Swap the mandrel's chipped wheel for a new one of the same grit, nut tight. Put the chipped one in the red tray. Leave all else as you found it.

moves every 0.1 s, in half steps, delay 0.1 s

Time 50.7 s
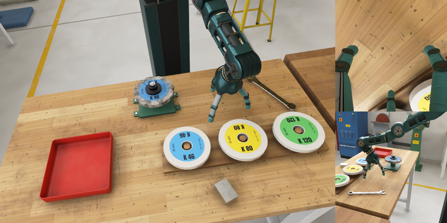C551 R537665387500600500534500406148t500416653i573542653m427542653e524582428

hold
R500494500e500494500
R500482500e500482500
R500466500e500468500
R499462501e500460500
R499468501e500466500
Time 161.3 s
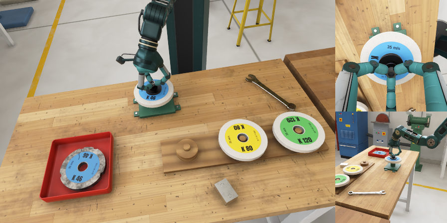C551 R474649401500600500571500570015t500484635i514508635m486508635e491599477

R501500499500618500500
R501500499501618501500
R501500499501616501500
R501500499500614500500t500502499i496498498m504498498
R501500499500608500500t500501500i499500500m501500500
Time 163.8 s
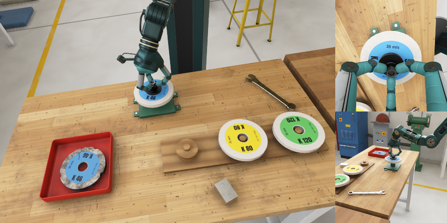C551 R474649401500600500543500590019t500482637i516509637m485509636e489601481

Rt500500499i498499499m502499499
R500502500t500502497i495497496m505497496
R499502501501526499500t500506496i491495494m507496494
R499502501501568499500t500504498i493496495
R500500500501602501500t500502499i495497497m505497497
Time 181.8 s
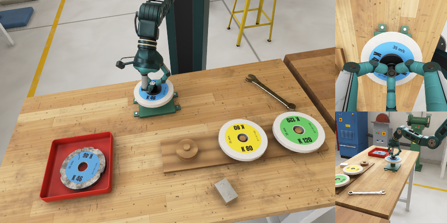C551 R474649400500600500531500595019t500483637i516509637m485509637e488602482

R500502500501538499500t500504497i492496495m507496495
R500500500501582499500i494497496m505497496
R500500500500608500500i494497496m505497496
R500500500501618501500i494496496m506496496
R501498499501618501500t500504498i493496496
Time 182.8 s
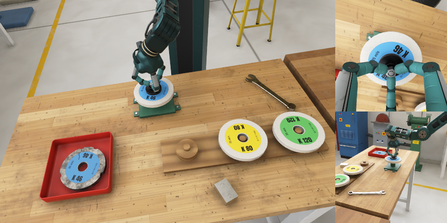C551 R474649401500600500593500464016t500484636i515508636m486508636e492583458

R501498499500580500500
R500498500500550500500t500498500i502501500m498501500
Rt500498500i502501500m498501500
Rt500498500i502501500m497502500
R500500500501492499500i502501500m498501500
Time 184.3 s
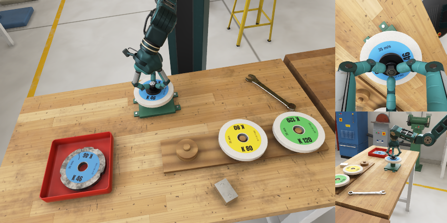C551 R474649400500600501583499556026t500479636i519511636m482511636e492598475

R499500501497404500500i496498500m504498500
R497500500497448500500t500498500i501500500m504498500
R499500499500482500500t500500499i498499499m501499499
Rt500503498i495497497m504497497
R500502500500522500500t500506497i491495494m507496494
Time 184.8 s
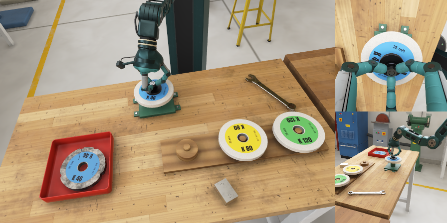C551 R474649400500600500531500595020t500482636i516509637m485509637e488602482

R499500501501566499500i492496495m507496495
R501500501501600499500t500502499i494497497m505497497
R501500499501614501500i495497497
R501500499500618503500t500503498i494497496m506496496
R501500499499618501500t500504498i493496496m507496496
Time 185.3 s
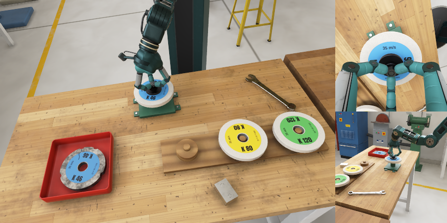C551 R474649401500600501585499552017t500484635i515508636m486508635e492597474

R501500499500618500500t500505497i493496495
R501498499501618499500
R501498499501612499500t500503499i496498498m504498498
R501498499500600500500t500501500i499500500m501500500
R501500499500590500500t500499500i501500500m499500500
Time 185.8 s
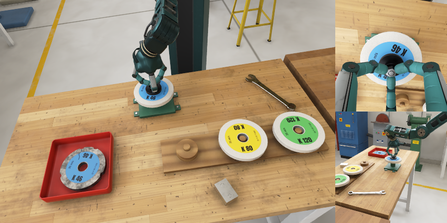C551 R474649401500600500589500454017t500484635i515509636m486508636e492581457

R501500499500564500500t500498500i501501500m498501500
R500498500501530499500t500498499i502501499m498501499
Rt500497499i502501499m498501499
Rm498501500
R501500499500474500500t500499500
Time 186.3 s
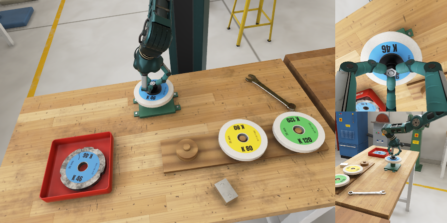C551 R474649401500600500567500425023t500480635i517510636m484510635e490571450

R501500499500442500500t500499501i501501501m498501501
R501502501500418500500
R500500503500402500500t500499501
R500500503500390500500
R500500503500384500500
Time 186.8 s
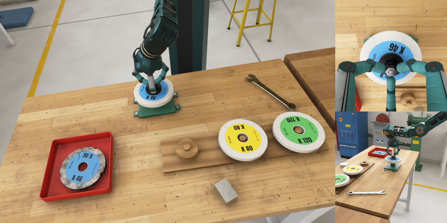C551 R474649400500600500598500479026t500478636i518511636m482511636e493589464

R499500501500384500500
R499500501500384500500
R499500501499384499500t500503500i498499500m502499500
R499500501499382499500t500505500i496498500m504498500
R499500501497390500500i496498500
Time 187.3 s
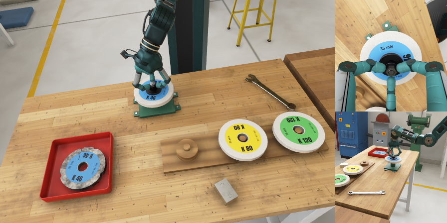C551 R474649401501600501568499573024t500480636i518510636m482510636e490600479

R499500499499430501500t500504500i496497500m504498500
R499500499499472501500t500499500i500500499m504498500
R500500500500494500500t500500499i497498498m503498498
R500502500500506500500t500503497i493496495m506497495
R500502500501546499500t500503498i494497496m504498496
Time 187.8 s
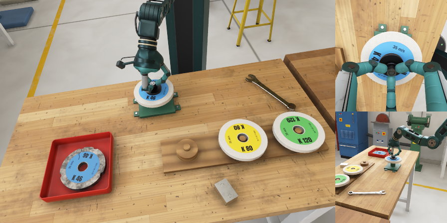C551 R474649401500600500532500595019t500482636i516509637m485508637e488602482

R500500500501586499500t500502499i495497497m503498498
R500500500500610500500m504498498
R501500499501614501500t500503499i495497497
R501500499501614501500t500503498i494497496m506497496
R500498497500616500500t500504498i493496496m506496496
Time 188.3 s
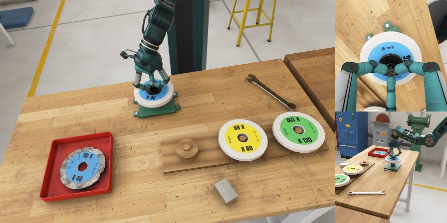C551 R474649401501600501586499552017t500483635i515508636m486508636e492598475

R500498497499616501500t500505497i492496495m507496495
R500498500500606503500t500503498i494497497m505497497
R500498500501568501500t500501499i498499499m502499499
R500498500501528499500t500499500i501500500m499500500
Rt500498500i501501500m499501500
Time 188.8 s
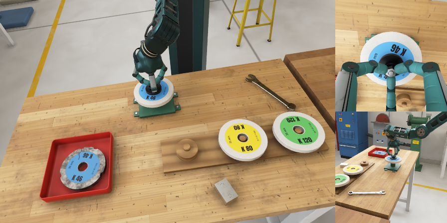C551 R474649401500600500593501464017t500483635i515509636m486508636e492584460

Rt500498500i502501500m498501500
Rt500498500m498501500
R500500500500500500500i502501500
Rt500499500m498501500
Rt500499501m498501500
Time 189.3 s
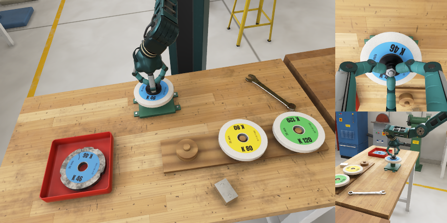C551 R474649401500600500593500463023t500480635i517510636m483510636e492584459

R500500500t500499501i501501500
hold
Rt500499500
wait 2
R501500499500462500500
R501500499500424500500
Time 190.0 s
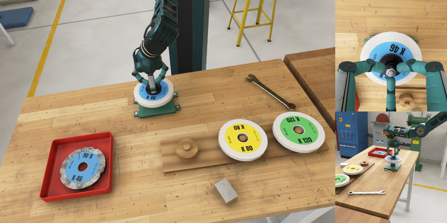C551 R474649400500600500596500471026t500478636i519511637m482511636e492586461

R500502503500406500500
R500500503500406500500
R499500501500404500500
R499500501500404500500t500503500i497499500m502499500
R499500501499406499500t500505500i496497500m504498500
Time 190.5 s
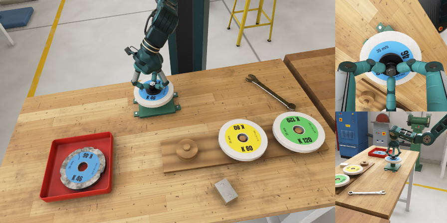C551 R474649401500600501585499553025t500479636i518511637m482510636e492597475

R499500501497412500500t500505500i496497500
R499500499499444501500t500504500i495497499m504498500
R499500499499478501500t500504500i500500499m504498500
R500500500500496500500t500499500m504498500
Rt500504496i491495494m507496495
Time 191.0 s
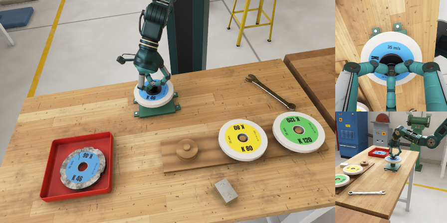C551 R474649400500600500556501583017t500484637i516509637m486508637e490601480

Rt500509493i485491490m512493490
R499500499500508500500t500510493i484491489m513493489
R500500500500546500500
R500500500501588499500
R500500500500612500500t500511493i484490488m515492488
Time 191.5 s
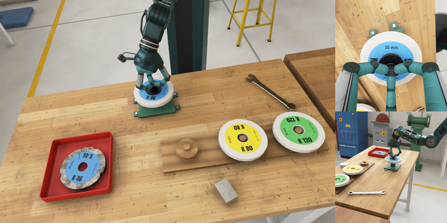C551 R474649401500600500572500570014t500485635i514508636m487507636e491600479

R501500499500616500500t500512492i482489486m516491486
R501500499500618500500t500513491i480488484m518490484
R501500499500618500500
R501500499501614501500
R501500499500608500500i481489485
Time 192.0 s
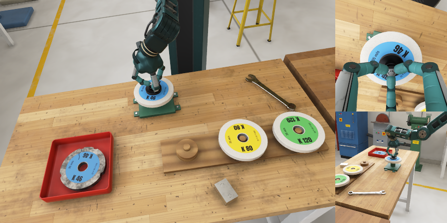C551 R474649401500600500594500465014t500485635i514508636m487507636e492584460

R501500499500572500500i480488483m518490483
R501498499500530500500t500511492i484490487m515491487
Rt500504497i493496496m506496496
Rt500499500i500500501m500500501
Ri501501500m499501500
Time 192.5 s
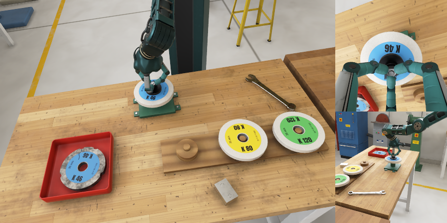C551 R474649401500600500578500437014t500485635i514508636m487507636e491577454

Rt500498500i502501500m498501500
Rt500498499i502501499m498501499
Rt500495500i504502500m495503500
Rt500490501i507504500m492504500
Rt500493500
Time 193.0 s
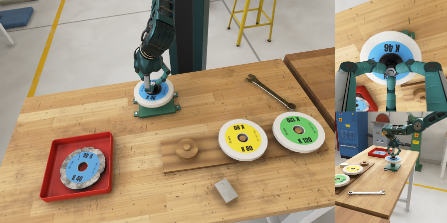C551 R474649400500600500578500437028t500477636i519511636m481511636e491577454

Rt500497500
hold
hold
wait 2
R499494501500492500500t500496500i503502500m496502500
R499484501500484500500
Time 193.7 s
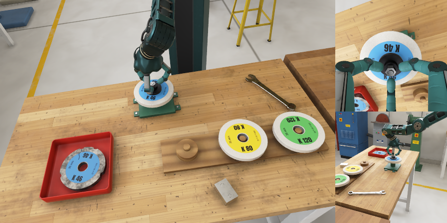C551 R474649400500600500578500437036t500474636i523513636m478513636e491577454

R500476500500476500500
R503472500500472500500
R501474501500472500500
R500480500500478500500
R500490500500488500500
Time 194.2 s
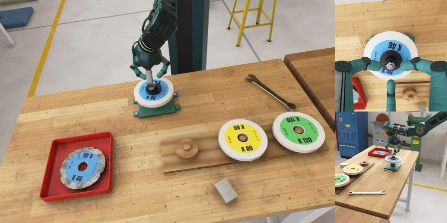C551 R474642400500600500590500457043t500470636i526515637m474515636e492583459

hold
R500500500
hold
B500500501
B503500507
B510500518
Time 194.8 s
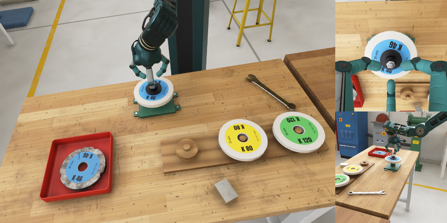C551 R474642400500600500591500459043t500470636i526515637m474515636e492584459

B517500533
R500502494 B524501547
R502504493 B529502560
B534502568
B537503573
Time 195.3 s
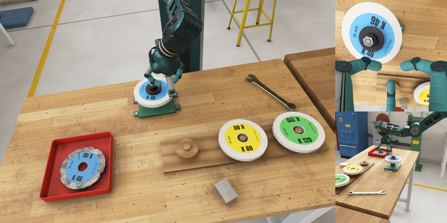C551 R495642386500600500597500475043t500470636i526515637m474515636e502584447

R503500500 B540503578
B541503581
R501500499500498500500 B541503580
B539503577
B537503572
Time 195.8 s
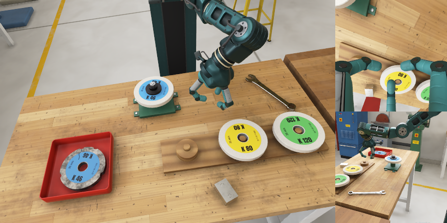C551 R533642370500600500600500504043t500470636i526515637m474515636e523584430

B533502563
B528502553
R498498504 B522501542
R497498503 B515501528
R494498503500502500500 B508501515
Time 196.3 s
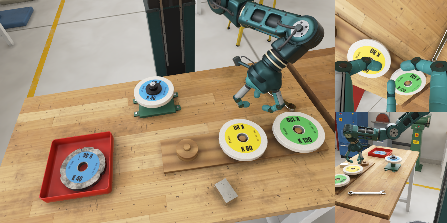C551 R559642365500600500598500522043t500470636i526515637m474515636e538584423

hold
hold
hold
hold
hold
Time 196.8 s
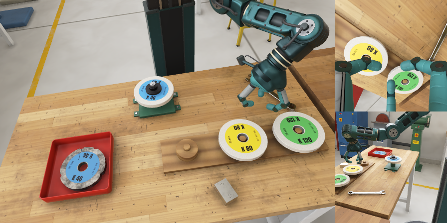C551 R559642366500600500598500522043t500470636i526515637m474515636e538584423

R501502499500498500500 B500500500
R510500505500492500500
R521500511500482500500
R532500517500472500500
R538502520500466500500
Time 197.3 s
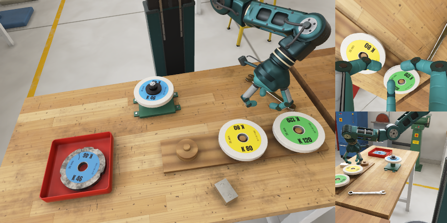C551 R562642367500600500595500530043t500470636i526515637m474515636e539584424

R543502520500462500500
R543502520500462500500
R543500520500462500500
R542502521500462500500
R540502520499462499500
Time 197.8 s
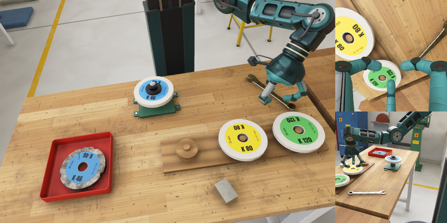C551 R574643372499600500578500563043t500470636i526515637m474515636e543587431

R542502521499464499500
R543502520500464500500
R540502520500462500500
R539504518500462500500
R536506518501464499500
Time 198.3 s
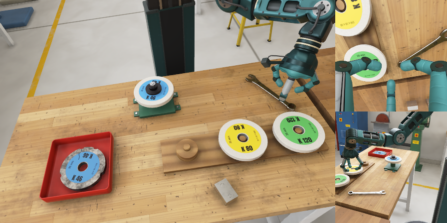C551 R585643377499600500553500585043t500470636i526515637m474515636e545589436

R535508517501464499500
R533512515499462499500
R531514515499462499500
R526518514500464500500
R524520511500464500500
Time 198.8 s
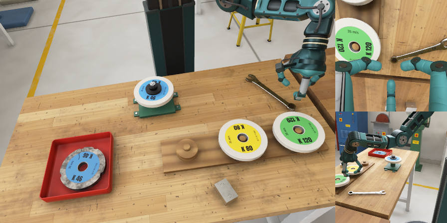C551 R592646381500600500525500597043t500470636i526515637m474515636e546591439

R524524511501462499500
R520524509500462497500
R517528509499462499500
R515530508500464500500
R512534507500464500500
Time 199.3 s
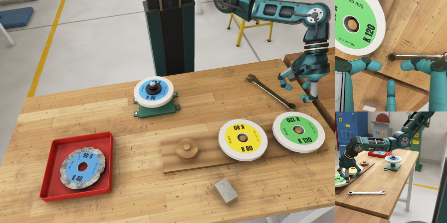C551 R598653383500600500491500600043t500470636i526515637m474515636e544593442

R508534503499464499500
R506540503500462500500
R504540502501462499500
R503542500501464499500
R500538500499470499500
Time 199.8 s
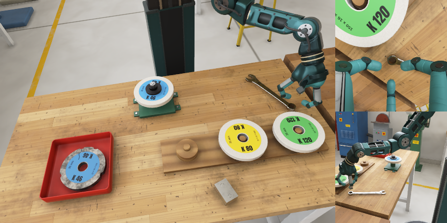C551 R600663384499600501457499590043t500470636i526515637m474515636e542594441

R500530500499476499500
R499516501500486500500
hold
R500500500
hold
R500502500
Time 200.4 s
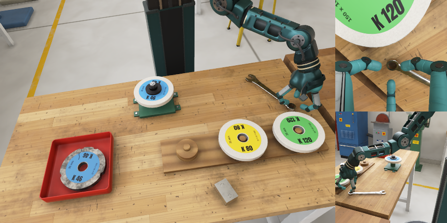C551 R600667384500600500447500585043t500470636i526515637m474515636e542594441

R500510506
R498520510
R497532511
R497534506
R499530501
